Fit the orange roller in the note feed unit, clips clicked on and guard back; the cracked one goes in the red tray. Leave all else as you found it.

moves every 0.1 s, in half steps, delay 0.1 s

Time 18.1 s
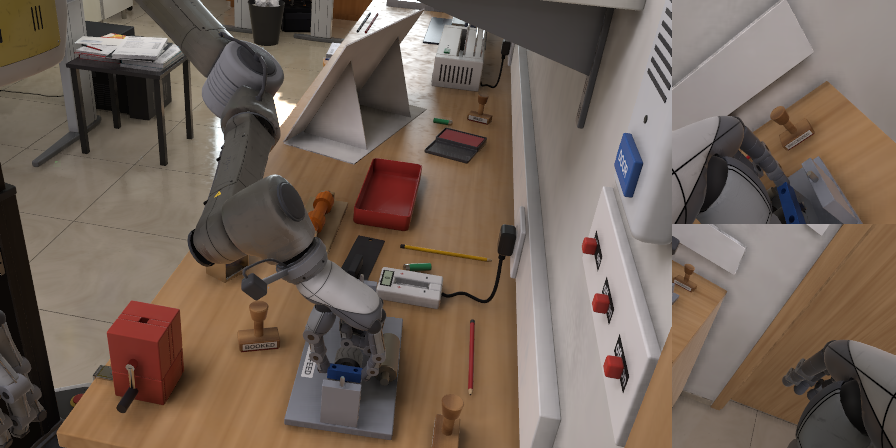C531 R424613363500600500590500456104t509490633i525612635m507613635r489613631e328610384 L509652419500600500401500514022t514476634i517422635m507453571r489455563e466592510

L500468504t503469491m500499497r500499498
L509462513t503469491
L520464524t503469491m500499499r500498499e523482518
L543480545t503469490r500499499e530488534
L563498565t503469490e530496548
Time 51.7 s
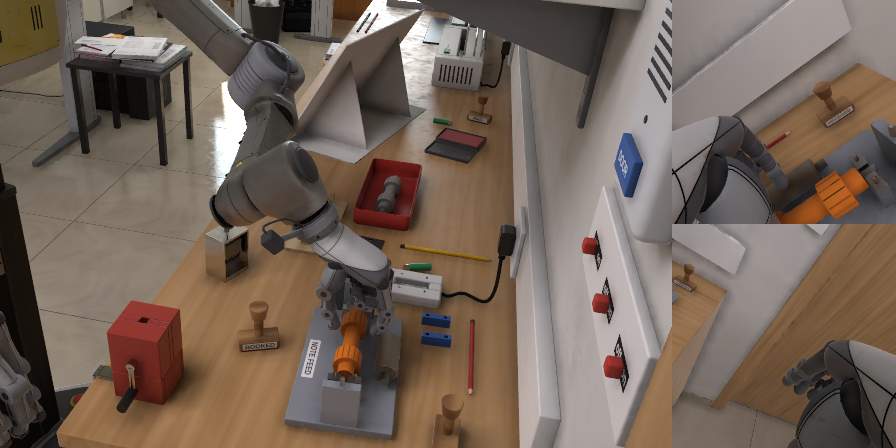C531 R424613363500600500590500456104t509490633i525612635m507613635r489613631e328610384 L514649439500600499401500515027t514479634i516419635m507453580r489456571e474597532

L563486569e524486552
L567490573e522486554
L567502575500498500500e516490551
L567516575e511496547
L559534569e505502538
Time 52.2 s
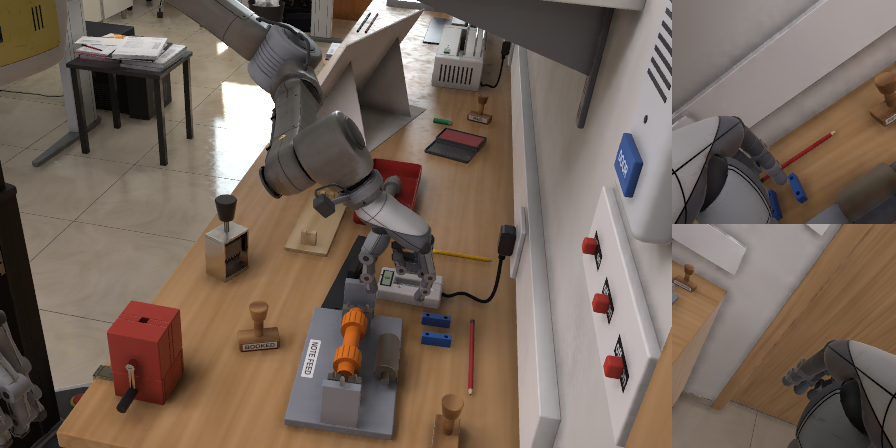C531 R424613363500600500590500456104t509490633i525612635m507613635r489613631e328610384 L531647457500600500401500514033t513483634i516415636m507453580r489456571e481593549

L552546558
L535540541500500500500
L524526530
L511510515
hold
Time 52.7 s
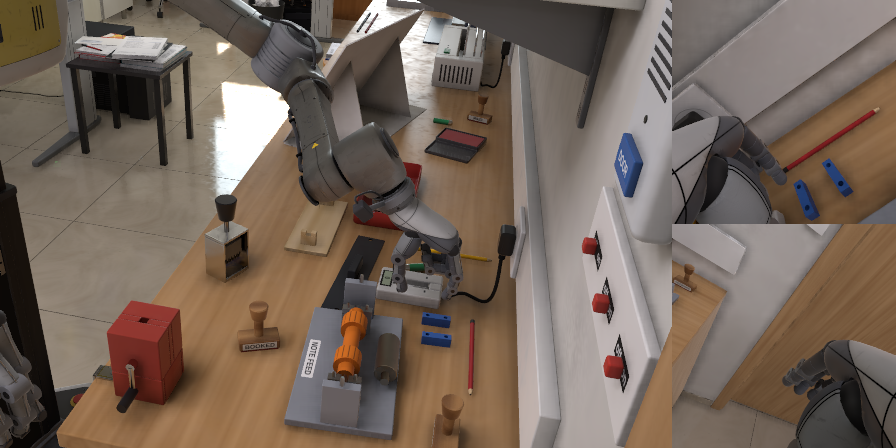C531 R424613363500600500590500456104t509490633i525612635m507613635r489613631e328610384 L541655468499600500401499514033t513483634i516415636m507453580r489456571e480594554

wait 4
L498498502
hold
hold
hold
L508508497500502500500
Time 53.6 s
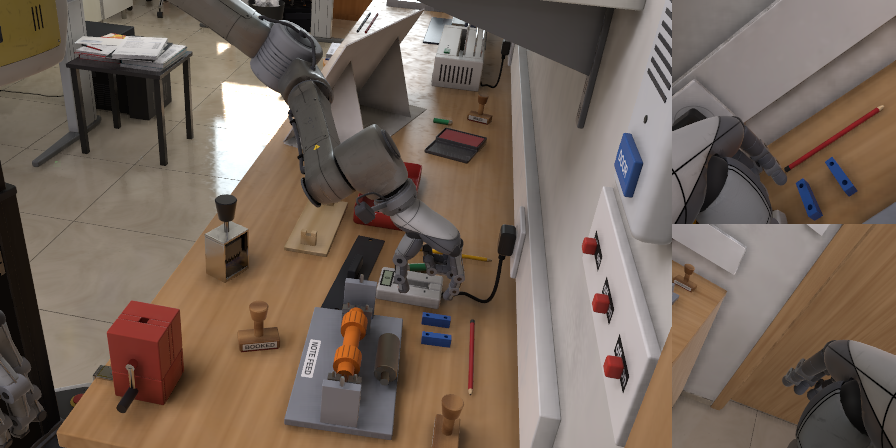C531 R424613363500600500590500456104t509490633i525612635m507613635r489613631e328610384 L542656469500600500401500514033t513483634i516415636m507453580r489456571e480594554

L519520489
L523534488500502500500
L519542489500502498500
L510538497500502498500
L502528500
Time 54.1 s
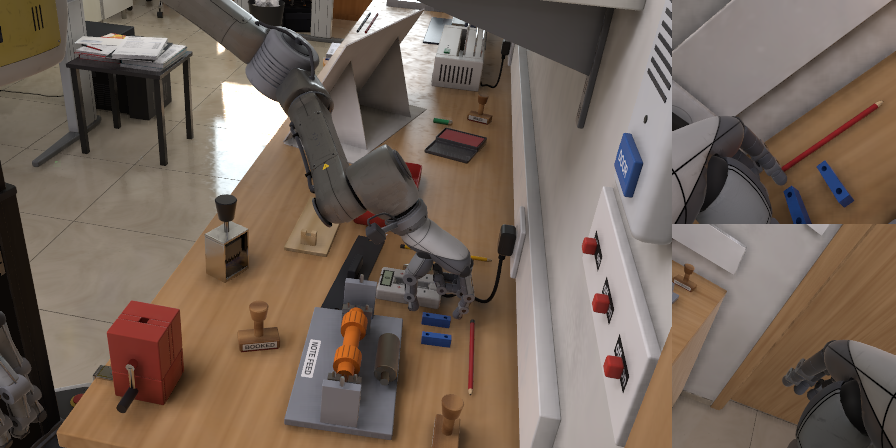C531 R424613363500600500590500456104t509490633i525612635m507613635r489613631e328610384 L546664466500600501401500516033t513483634i516415636m507453580r489456571e479596548

L498514504
L498504504
hold
Lt501497500i500502500
Lt501494500i500506500
Lt502491500i500509500
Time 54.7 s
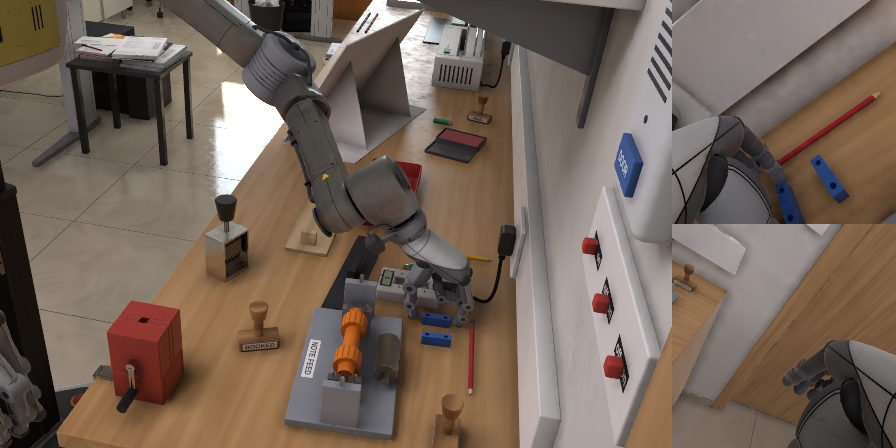C531 R424613363500600500590500456104t509490633i525612635m507613635r489613631e328610384 L547667466500600501401500516031t513482634i516416636m507453580r489456571e477597546

Lt502491500i500506500
Lt500501500i500502500
Lt500495499i501509498m500500499r500500499
Lt501487497i502517496m500500496r500500497
Lt501480496i502520495
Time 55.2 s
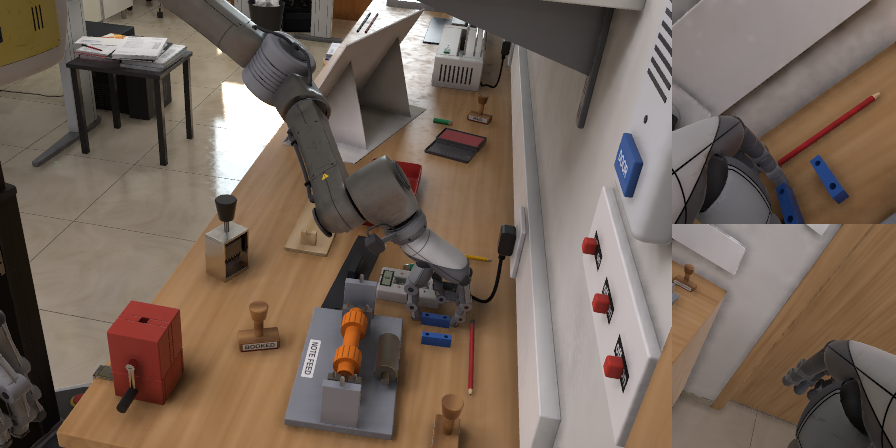C531 R424613363500600500590500456104t509490633i525612635m507613635r489613631e328610384 L547667466500600501401500516025t514478634i516421636m507453580r489456571e477597546

Lt501480495m500500497r500500497
Lt501479495i502520495m500500497r500500497
Lt501479495m500500497r500500497
Lt501480495m500500497r500500497
Lt501480495m500500497r500499497
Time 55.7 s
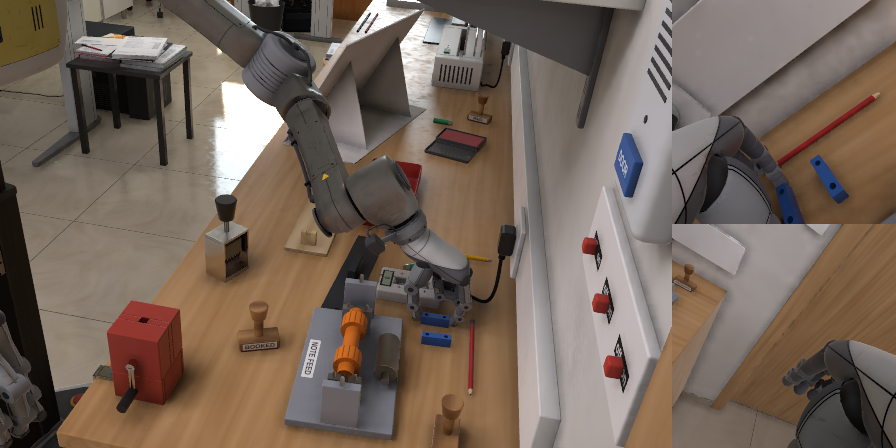C531 R424613363500600500590500456104t509490633i525612635m507613635r489613631e328610384 L546667466500600501401500516023t514477634i516423635m507453573r489456565e477597546

L498496502t501480495m500500497r500499497
L498484502t501480495m500500497r500499497
L496468502t501480495m500499497
L480450499t501480495r500499498e515482513
L459438491t501480495e515482517
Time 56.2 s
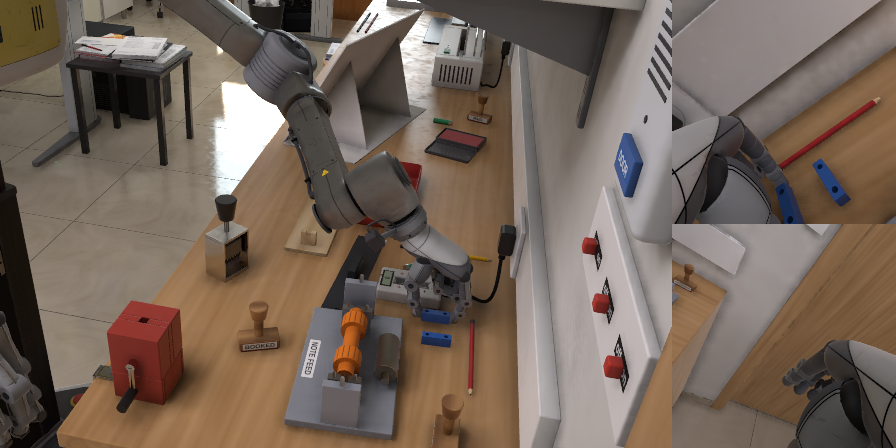C531 R424613363500600500590500456104t509490633i525612635m507613635r489613631e328610384 L546663466500600500401500516023t514477634i516423635m507452569r489455561e479596549

L439430485t501480495r500499499e511486515
L423430480500498502500t501480495e506490506
L417440478t501480495
L416456476t501480495
L414482475502498502500t501480495
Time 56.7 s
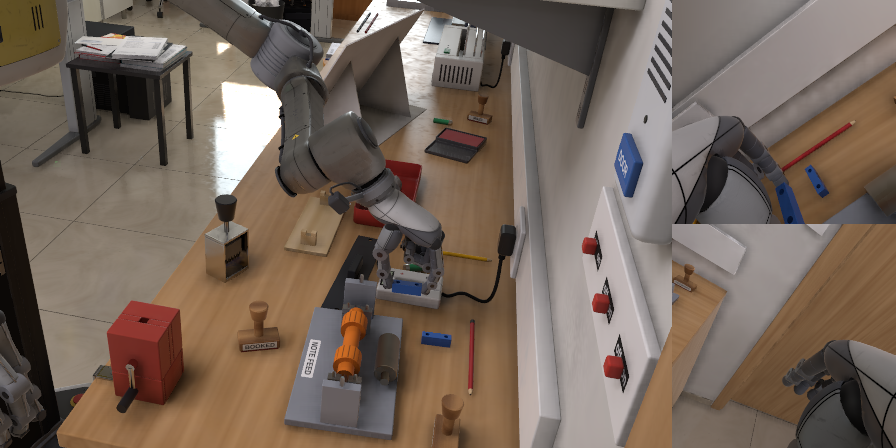C531 R424613363500600500590500456104t509490633i525612635m507613635r489613631e328610384 L529646460501600500401501515024t514477634i516423635m507452568r489454560e480594552

L418504476t501480495
L441520484t501480495
L468526494t501480495
L490518501t501480495
Lt501480495
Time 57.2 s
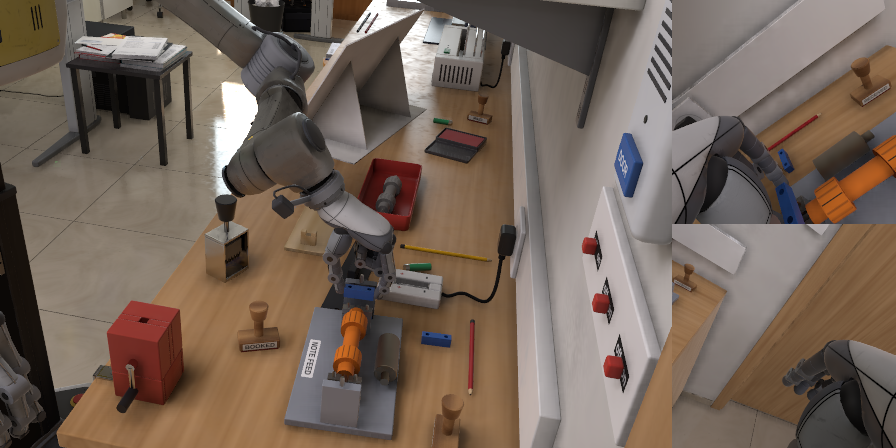C531 R424613363500600500590500456104t509490633i525612635m507613635r489613631e328610384 L515648456500600500401500514024t514477634i516423635m507452568r489454560e477599549

L498498502500500500500t501480495
Lt501480495
L498498502t501480495
L500500502t501480495
L500504502t501480495
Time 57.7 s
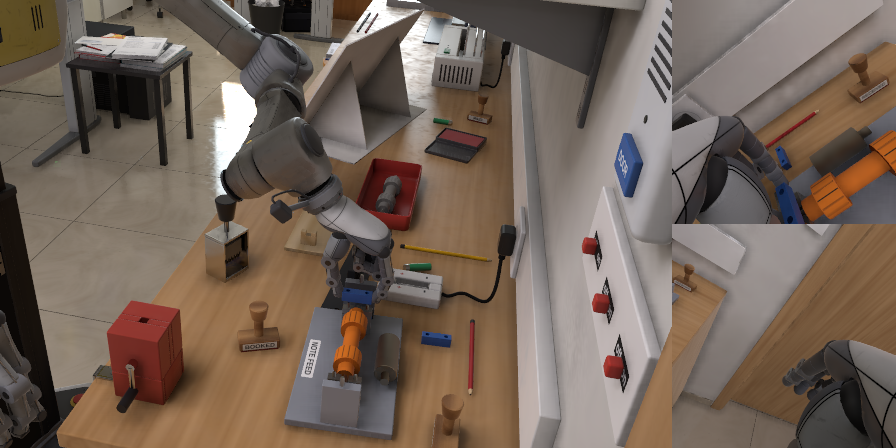C531 R424613363500600500590500456104t509490633i525612635m507613635r489613631e328610384 L514649456500600501401500514024t514477634i516423635m507452568r489454560e476599548

L500508502500498500500t501480495
L500512502t500480495e500498494
L500512502t500480495
L498512504t500480495
L498508504t500480495
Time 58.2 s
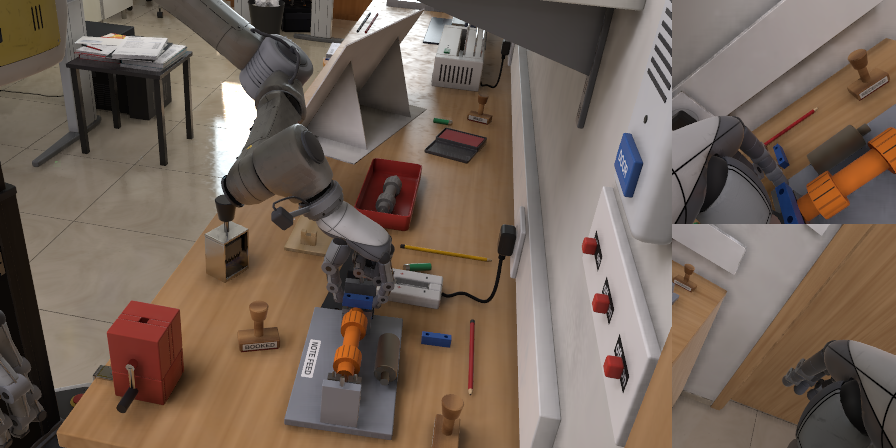C531 R424613363500600500590500456104t509490633i525612635m507613635r489613631e328610384 L515652455500600501401500513023t514477634i516423635m507452568r489454560e476599548

Lt500480495
Lt500480495
Lt500480496
Lt500485497i502516497
Lt500495499i501505499
Lt500501500i500499500
hold
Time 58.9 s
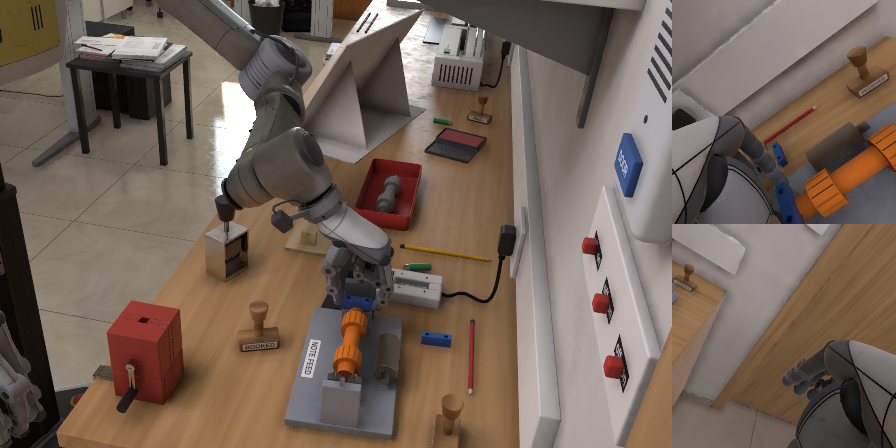C531 R424613363500600500590500456104t509490633i525612635m507613635r489613631e328610384 L514653455500600501401500513025t514478634i516421635m507452568r489454560e476600548

Lt500501500
Lt500501500i500499500
Lt500503500i500498500
Li500497500
Li500498500
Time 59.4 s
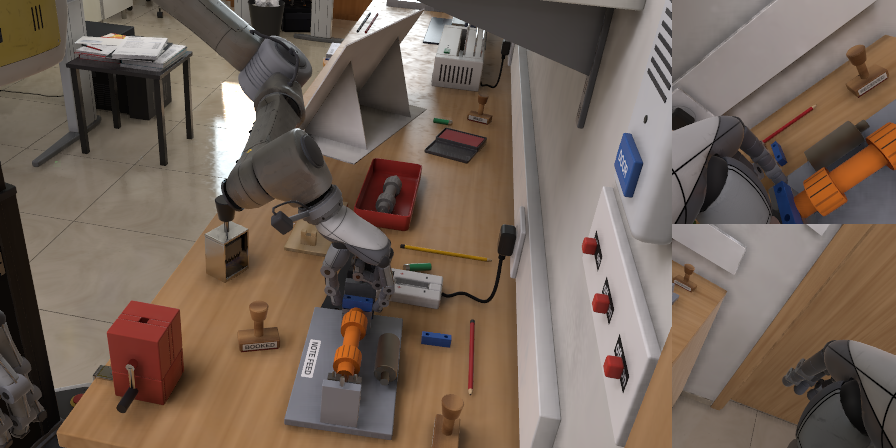C531 R424613363500600500590500456104t509490633i525612635m507613635r489613631e328610384 L514653455500600501401500513029t514481634i516418635m507452568r489454560e476600548

Lm500501505r500502504
L500496502m500500506r500503507
L500488504m500500506r500503507
L500478506498502500500m500500506r500501506
L499474508m500501505r500500504
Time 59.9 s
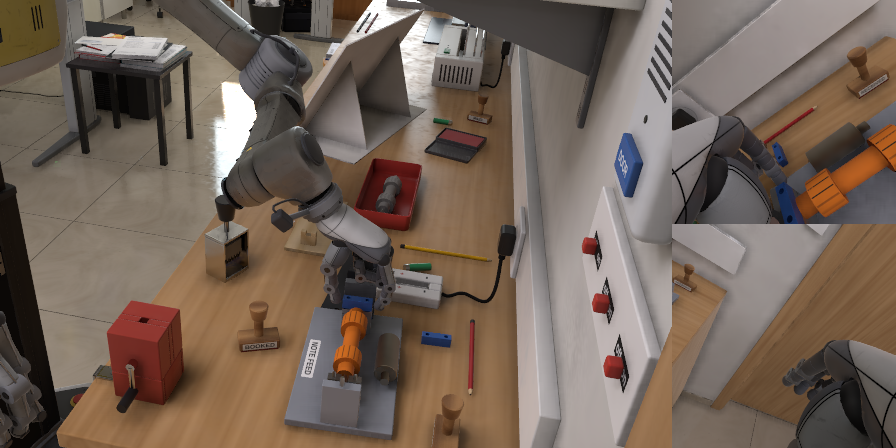C531 R424613363500600500590500456104t509490633i525612635m507613635r489613631e328610384 L514651456500600500401500514030t513481634i516417635m507452576r489457568e476599548

L499474508m500501504r500499503
hold
L500492502r500500501
Lm500500501
Lt500497500i500503500
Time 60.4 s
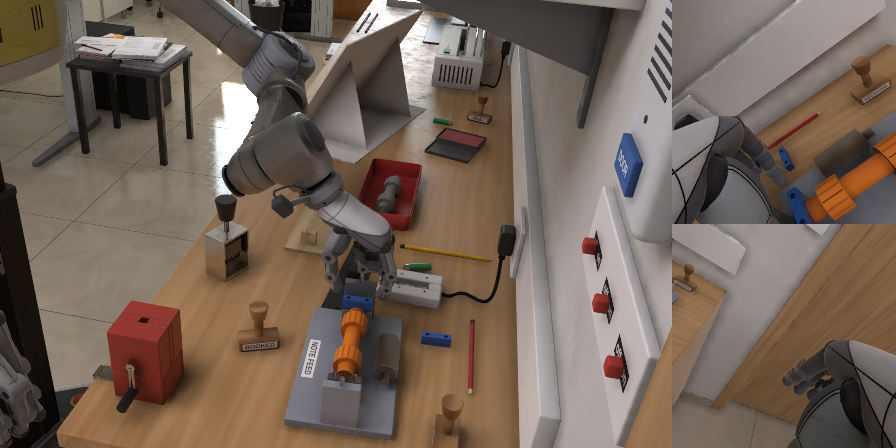C531 R424613363500600500590500456104t509490633i525612635m507613635r489613631e328610384 L515648456500600500401500514030t513481634i516417635m507453580r489457571e477598549

Lt501494500i500507500
Lt501491500i500510500
Lt501490500i500511500
Lt501491501i500510500
Lt501493501i500505500
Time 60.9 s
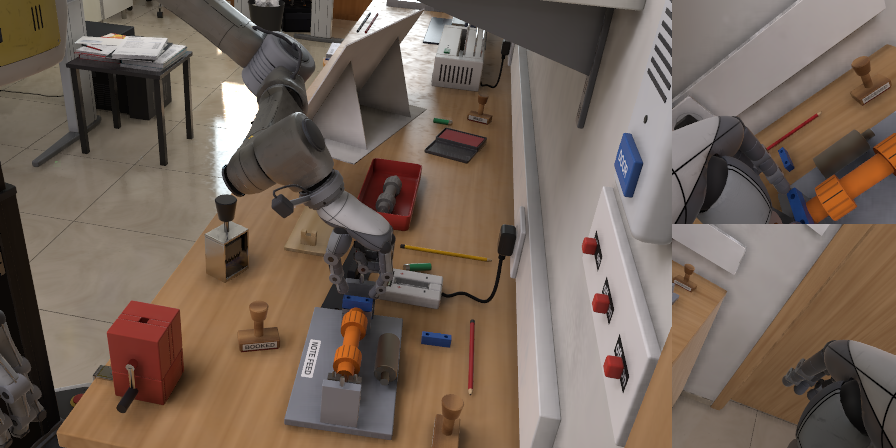C531 R424613363500600500590500456104t509490633i525612635m507613635r489613631e328610384 L515648456500600500401500514012t515470634i516430636m507453580r489457571e477598549

Lt500498500i500504500
Lt500499500
L500502504t500495498i501508498m500500499r500500499
L500508504t500498500i500501500m500499500r500500501
L498512502
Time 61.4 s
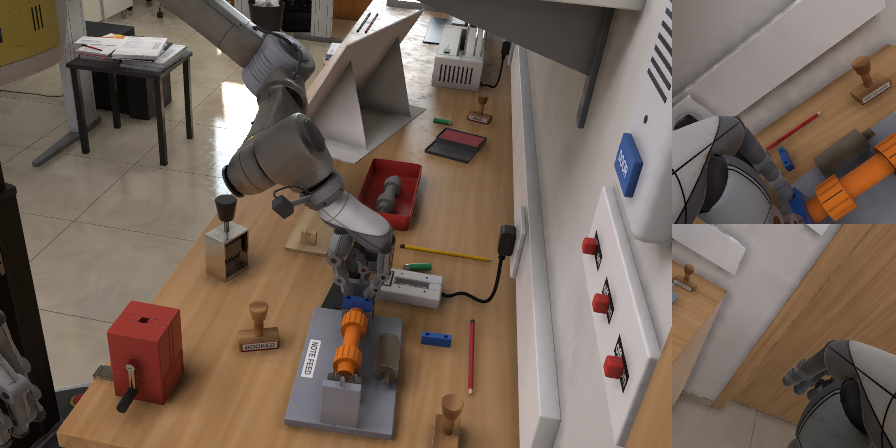C531 R424613363500600500590500456104t509490633i525612635m507613635r489613631e328610384 L515648456500600500401500514004t516465634i517437635m507453580r489457571e477598549

L498514502i500496501m500500501r500500501
L498522504i499495501
L500526504t499502501
L500530504i499494502
L500528502t499504501i499494501
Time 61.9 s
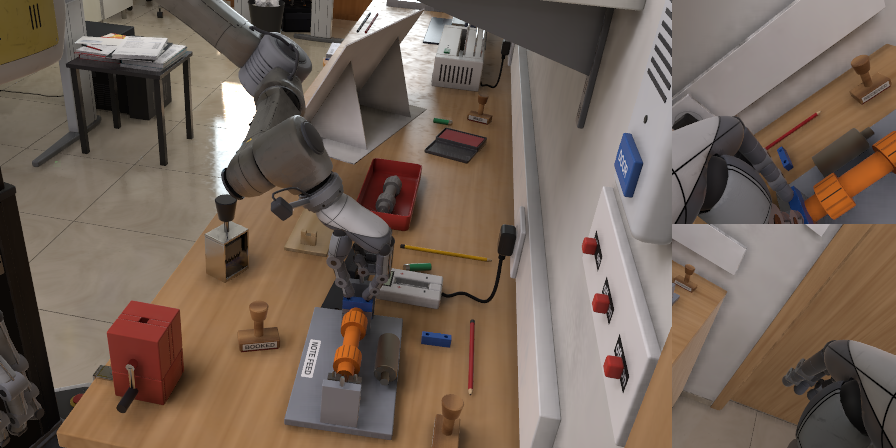C531 R424613364500600500590500456104t509490633i525612635m507613635r489613631e328610384 L515649456500600499401501514002t516463634i517436635m507453581r489457572e476599549

hold
Li499493501
Lt499505501i499493502
L498522502t498509501i498487502
L498514502t497514501i498483501
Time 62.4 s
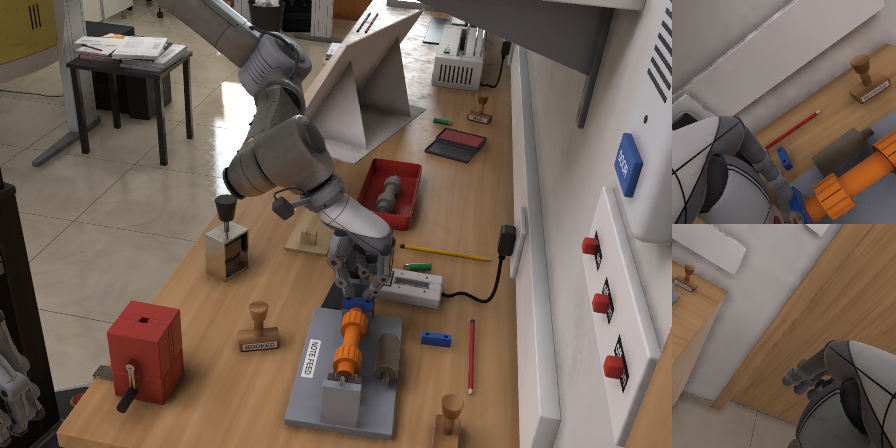C531 R424613364500600500590500456104t509490633i525612635m507613635r489613631e329610384 L515649456500600499401500514003t516464633i517436634m507453581r489457572e476599549

L496504500t497515502i498481502
L496496500t497516502i498481502
L496492500t497515501i498481502e504492496
L498492502t500502499i500492500
Lt500501499i501500499
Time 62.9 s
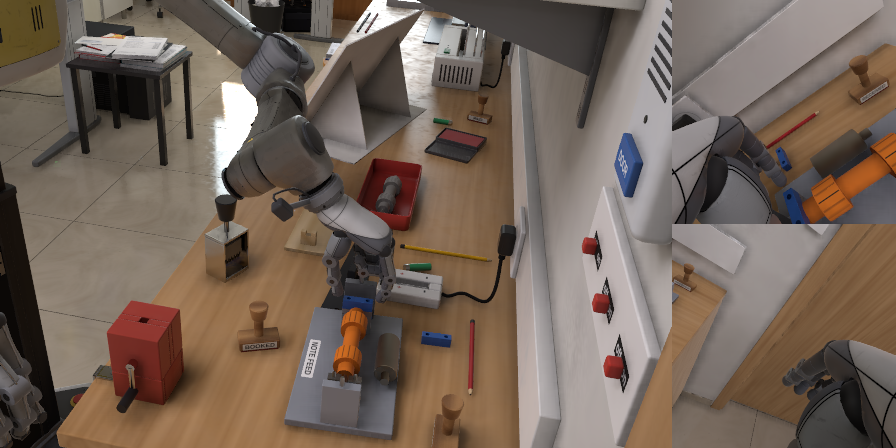C531 R425613363500600500590500456104t509490633i525612635m507613635r489613631e328611384 L514649455500600500401500514031t513481635i515415636m507453581r489457572e477599549

Lt500502500i501501500
hold
hold
L500504502
L500512502
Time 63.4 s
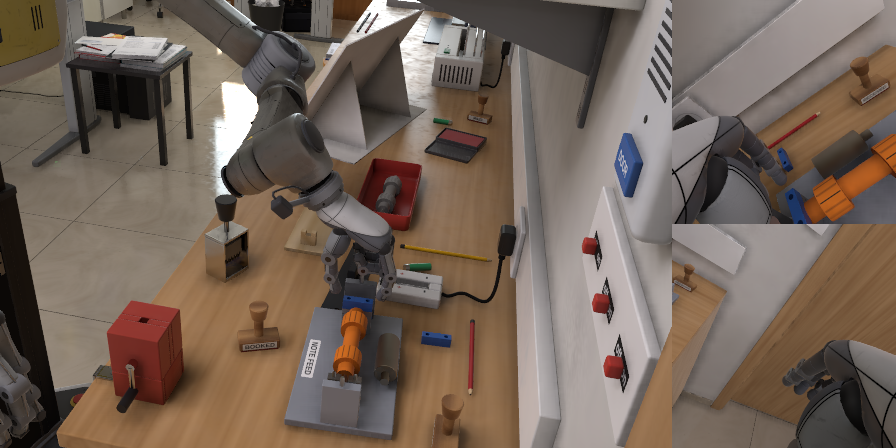C531 R424613363500600500590500456104t509490633i525612635m507613635r489613631e328610384 L514648456500600500401500514032t513483634i516415636m507453581r489457572e477598549

L498520504
L498520504
L498514502
hold
hold
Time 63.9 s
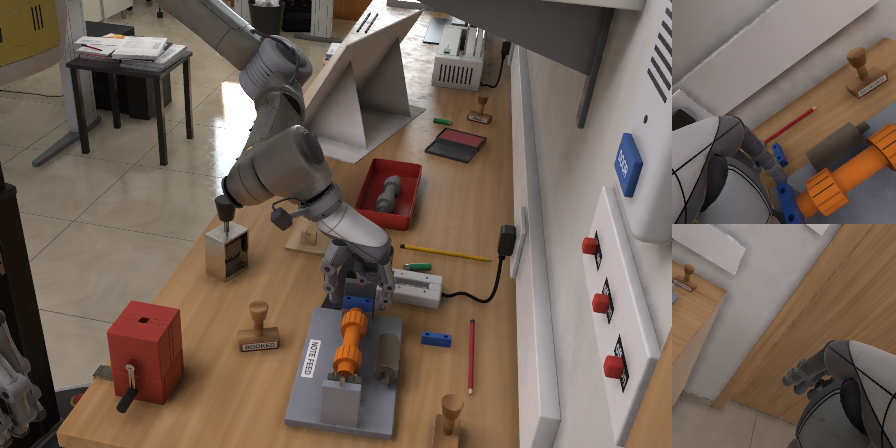C531 R424613363500600500590500456104t509490633i525612635m507613635r489613631e328610384 L514653456500600500401500514032t513483634i516415636m507453581r489457572e476600548

hold
Lt501496500i500505500
Lt501495500i500506500
Lt501495500i500506500
Lt501495500i500502500
Lt501496500
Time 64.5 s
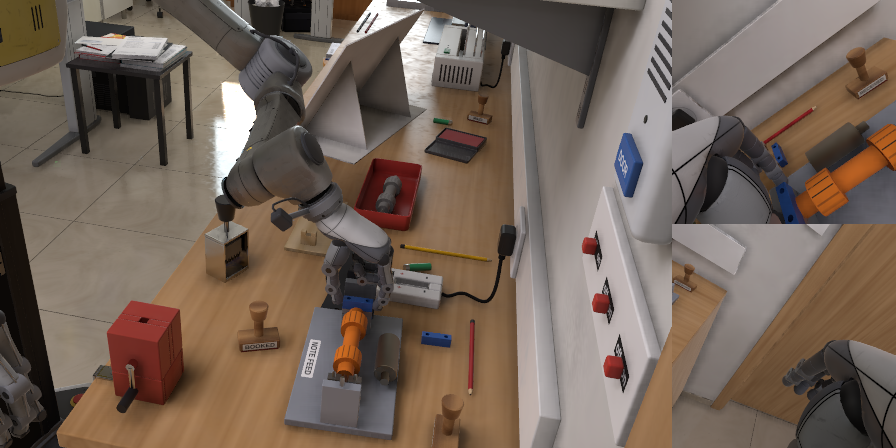C531 R424613363500600500590500456104t509490633i525612635m507613635r489613631e328610384 L514653456500600500401500514026t514478634i516420636m507453580r489457572e476600548

Lt500497499i500507499m500500499r500500499
Lt500493498i501511498m500500497r500500497
Lt501490498i502515497m500500496
Lt501490498r500500497
L498492504t500489498m500500497r500500497
L498490504t500489498m500500497r500500497
Lt500489498m500500497r500500497
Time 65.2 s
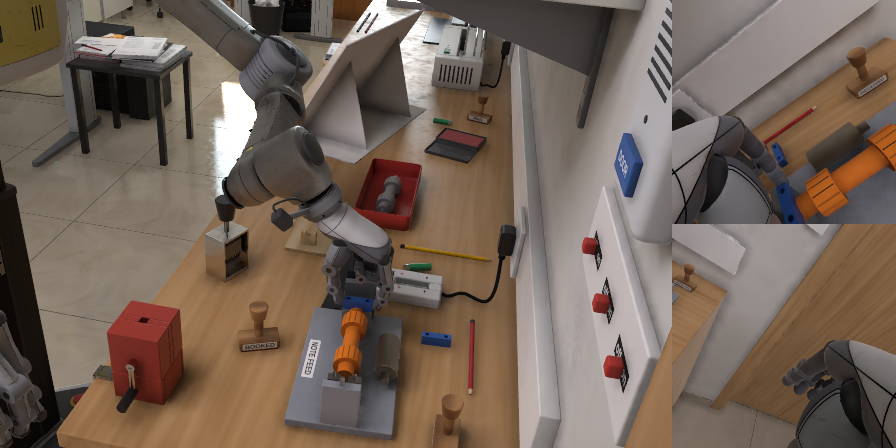C531 R424613363500600500590500456104t509490633i525612635m507613635r489613631e328610384 L514652456500600500401500514023t514477634i517421636m507453575r489457567e476600549

Lt501489498m500500497r500500497
Lt501489498m500500497r500499497
Lt501489498m500500497r500499497
Lt500495499i500507499m500500499r500500499
Lt500501500i500501500m500500502r500501502
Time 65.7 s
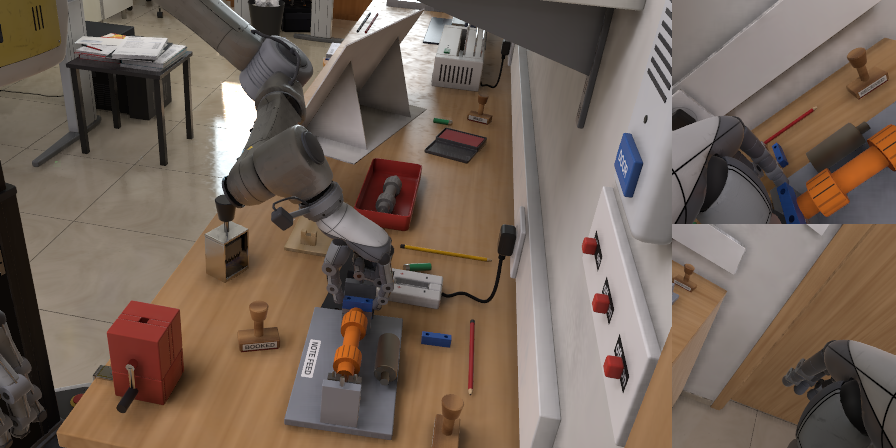C531 R424613363500600500590500456104t509490633i525612635m507613635r489613631e328610384 L515652456500600500401500514023t514477634i517421636m507453571r489456562e476600549

Li500499500
Lt500501500
Li500499500
Lt500501500
Lt499505500i500496500
Lt499505500i500495500m500500504r500500503
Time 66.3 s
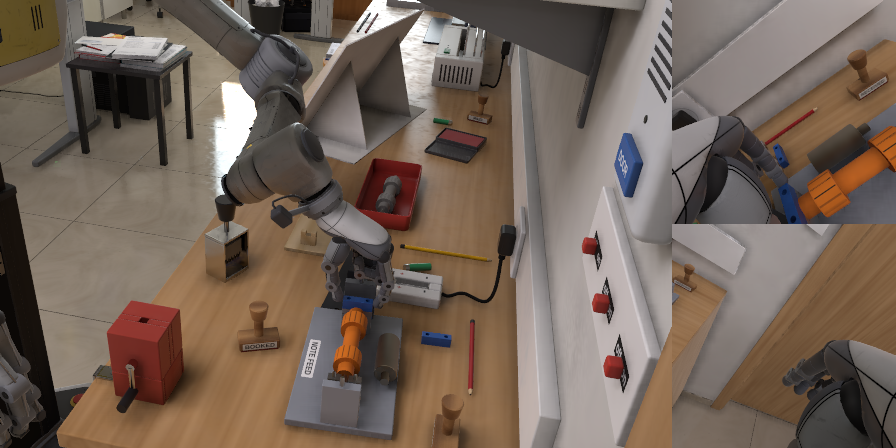C531 R424613363500600500590500456104t509490633i525612635m507613635r489613631e328610384 L514652456500600500401500514026t514478634i516419636m507453573r489457565e476600549

Li500497500m500500505r500500505
Lm500500505r500500505
Lm500500503
Lm500500502r500500502
L500490502
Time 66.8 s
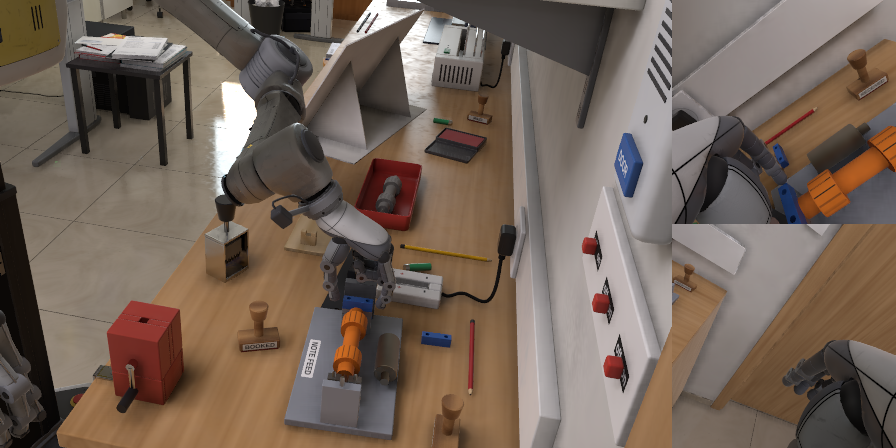C531 R424613363500600500590500456104t509490633i525612635m507613635r489613631e328610384 L514652456500600500401500514033t513483634i516415636m507453579r489457570e476600549

L500476502m500500501
L506470502
L518476503
L542486505
L572496505e517472489
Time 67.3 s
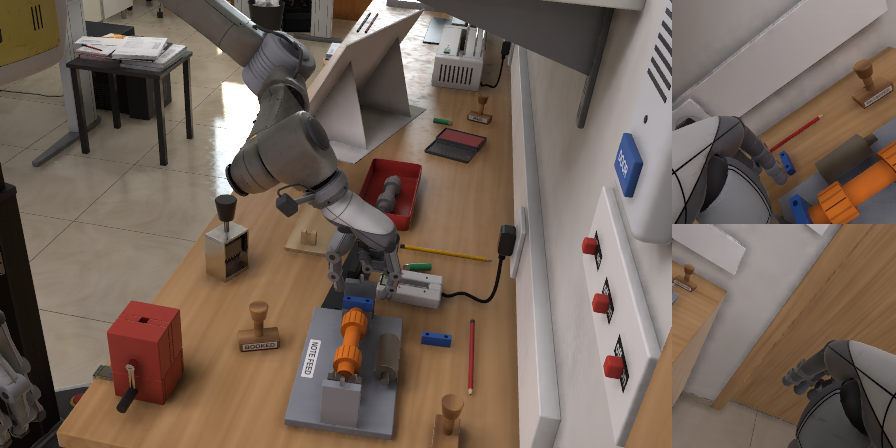C531 R424613363500600500590500456104t509490633i525612635m507613635r489613631e328610384 L519647456500600500401500514033t513483634i516415636m507453580r489457571e478597548

L590512507
L594532507
L576542508
L550538506
L524524504
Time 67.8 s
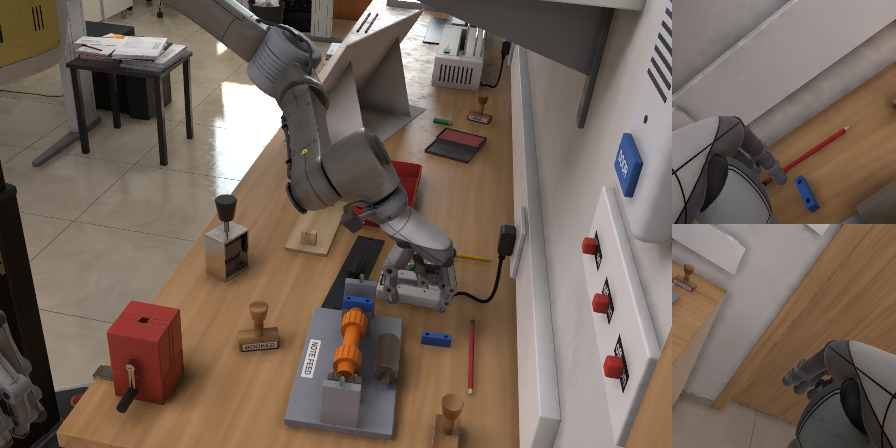C531 R425613363500600500590500456104t509490633i525612635m507613635r489613631e328610384 L539654457499600501401499514033t513483634i516415636m507453580r489457571e479594543

L508510505
hold
hold
hold
L510508497500498500500
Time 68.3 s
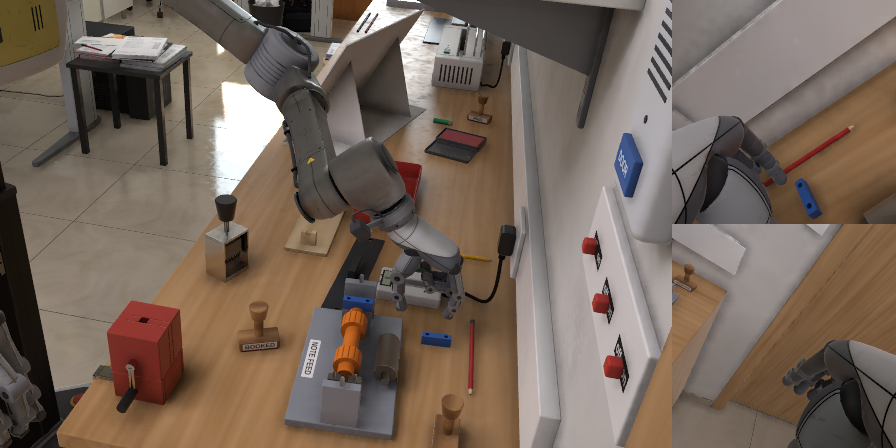C531 R424613363500600500590500456104t509490633i525612635m507613635r489613631e328610384 L540656457500600500401500514033t513483634i516415636m507453580r489457571e479594543

L521518492
L525532488
L521542492
L510538497
L502528502
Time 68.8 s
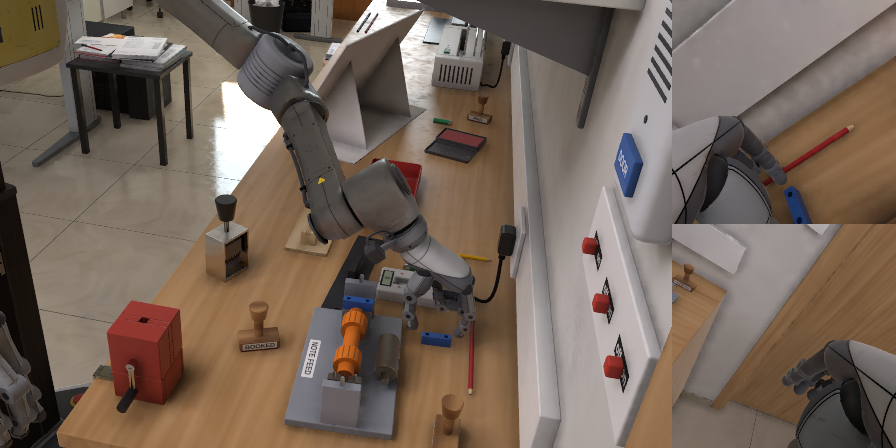C531 R424613363500600500590500456104t509490633i525612635m507613635r489613631e328610384 L545664454499600501401499513033t513483634i516415636m507453580r489457571e476595535

L500514504
hold
hold
Lt500499500i500503500
Lt501495500i500506499
Lt501492500i500509499
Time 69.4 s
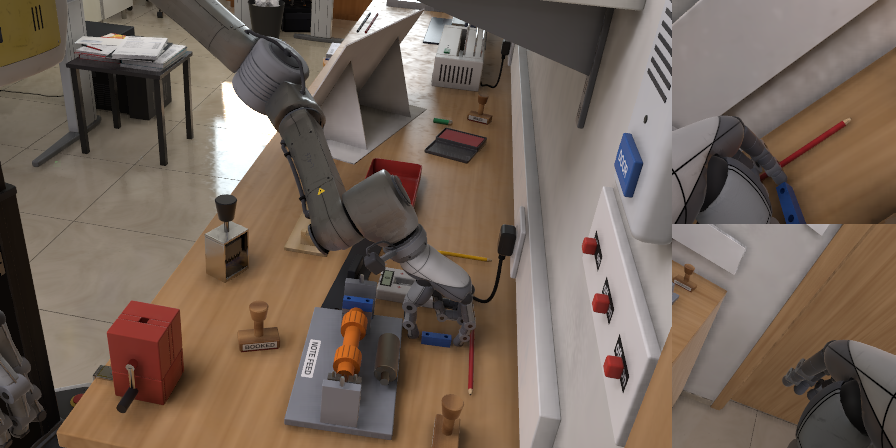C531 R424613363500600500590500456104t509490633i525612635m507613635r489613631e328610384 L545667454500600500401500513030t513482634i516418636m507453580r489457571e475596533

Lt502490500i500506500
Lt501496500i500501500
Lt500496499i501507499m500500499r500500499
Lt500489498i502515497m500500497r500500497
Lt501482496i502521495m500500496
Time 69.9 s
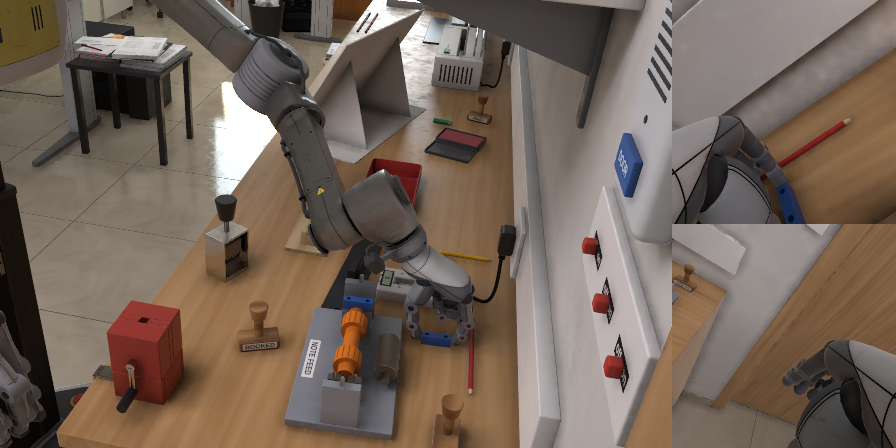C531 R424613363500600500590500456104t509490633i525612635m507613635r489613631e328610384 L545667454500600500401500513024t514478634i517421635m507453579r489457571e475596533

Lt501481496i502518496r500500497
Lt502478495i502520495m500500497r500500497
Lt501479495m500500497r500500497
Lt501479495m500500497r500500497
Lt501479495m500500497r500499497
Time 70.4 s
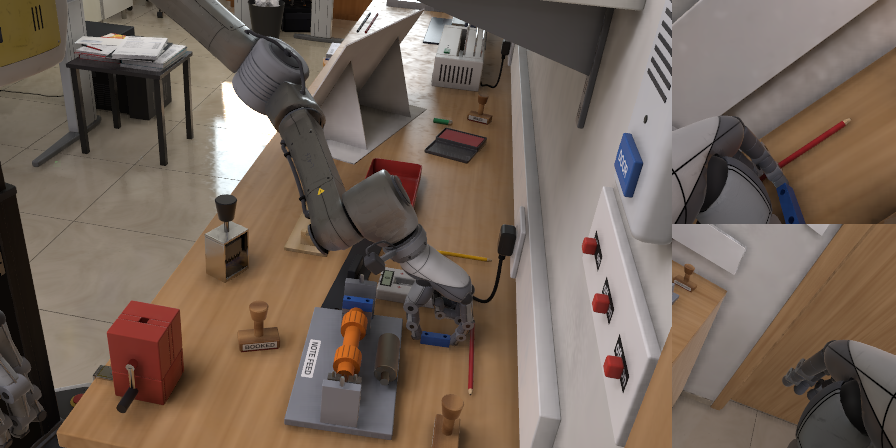C531 R424613363500600500590500456104t509490633i525612635m507613635r489613631e328610384 L545667454500600500401500513023t514477634i516423635m507453573r489457565e475596533

L498496502t502479495m500500497r500499497
L498482502t502479495m500500497r500499497
L496466500t501479495m500500497r500499498e512484503
L483450489t501480495m500499498e514480501
L466440471t501480495m500499498r500498499e509480493
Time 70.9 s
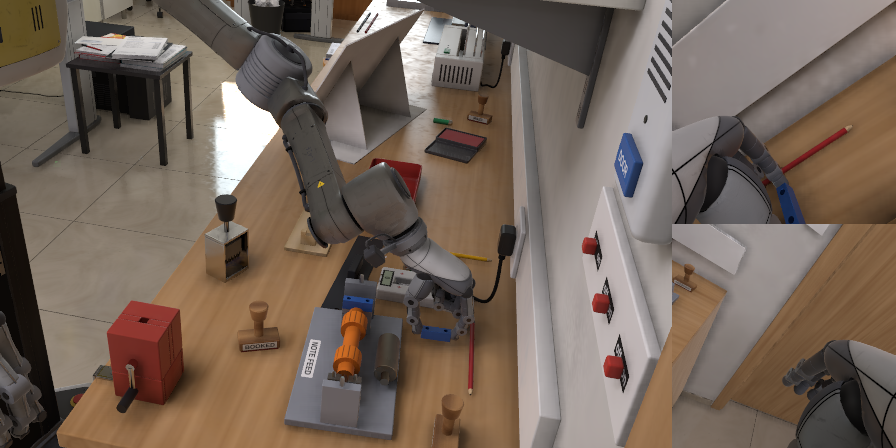C531 R424613363500600500590500456104t509490633i525612635m507613635r489613631e328610384 L544661453500600500401500513023t514477634i516423635m507453569r489455561e477594535

L445440452t501480495m500498499e500484474
L433446437t501480495e493488459
L423456428t501480495e486490447
L419466424t501480495e479492438
L417476424t501480496e471494432
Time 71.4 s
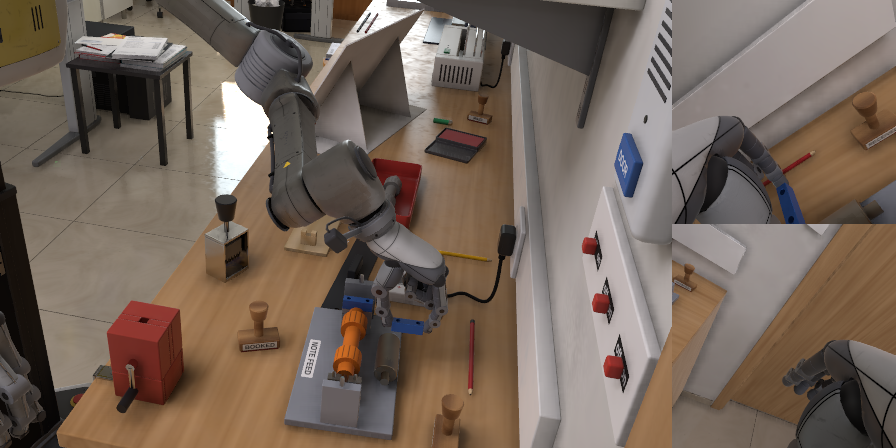C531 R424613363500600500590500456104t509490633i525612635m507613635r489613631e328611384 L529649439500600500401500513024t514477634i516423635m507451568r489453560e476592529

L417482424500502500500t501480496e467496429
L423490430t501480496e465496431
L434496439t501479495
L457508461t501479495
L477518482t501479495
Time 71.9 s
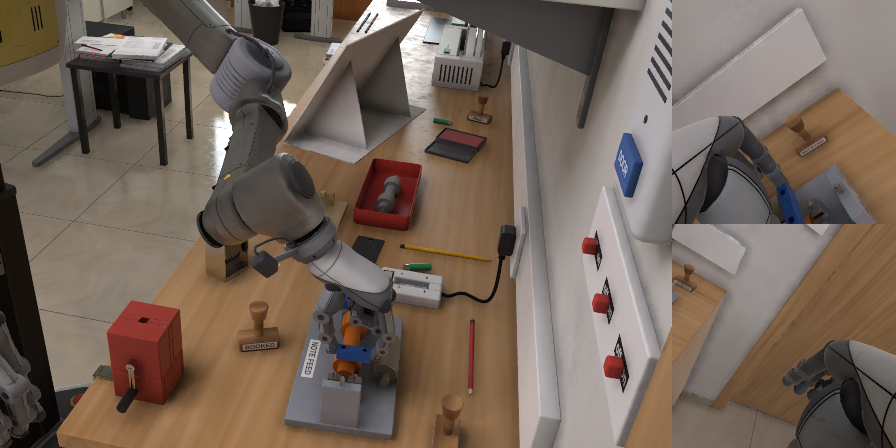C531 R424613363500600500590500456104t509490633i525612635m507613635r489613631e328610384 L510647419500600500401500514024t514477634i516423635m507451568r489453560e467591511

L492514497t501479495
Lt501479495
Lt501479495
L498498504t501479495
Lt501479495
L500500504t501479495
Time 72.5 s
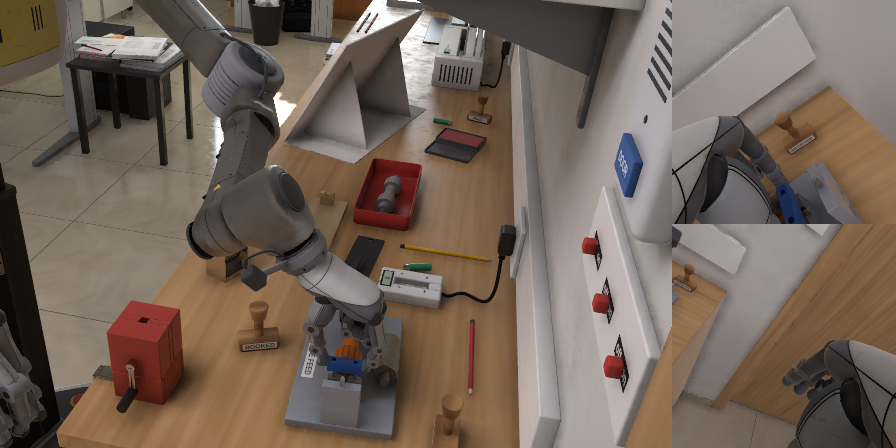C531 R424613363500600500590500456104t509490633i525612635m507613635r489613631e328610384 L509649418500600500401500514024t514477634i516423635m507451568r489453560e466592510

L502502504498500500500t501479495
L502506504t501479495
L500510504498498500500t500479495
L498512504t500479495
L498512504t500479495
